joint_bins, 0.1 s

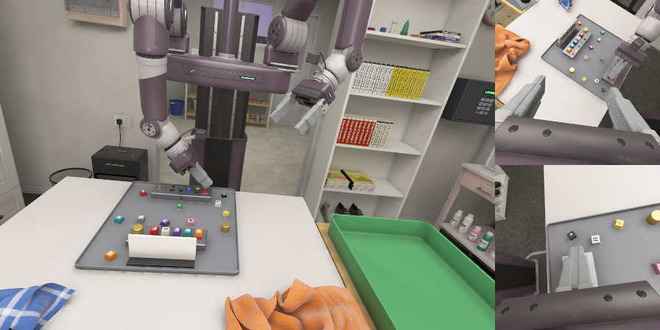R joints -3 54 63 76 106 44 -18, 293 -25 60, 0 67 -74, 100 0 0, 0. L joints 25 27 24 126 88 43 3, 368 167 287, 30 -61 -73, -90 -43 -1, 94. Torso joints 902. Base. Camera 1004 2 433, -91 11 -39, 7 99 13

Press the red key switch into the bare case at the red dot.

128 129 128 127 128 128 128 0 128 128 128 128 128 128 128 255 128 128 128 128
